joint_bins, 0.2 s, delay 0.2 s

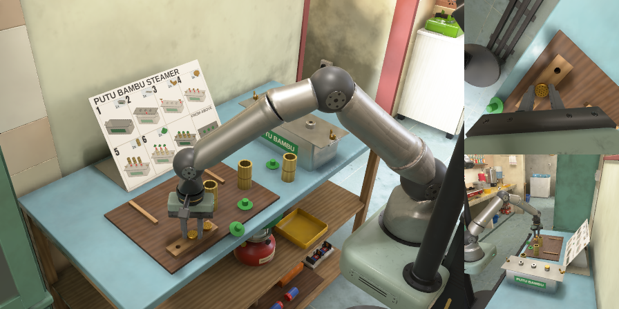R joints -51 42 -3 86 2 53 94, 425 446 39, 0 0 -100, 72 69 0, 28. Torso joints 422. Camera -256 1012 896, 57 -59 -57, -71 -70 2

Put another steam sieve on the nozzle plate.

134 111 124 138 129 135 128 0 128
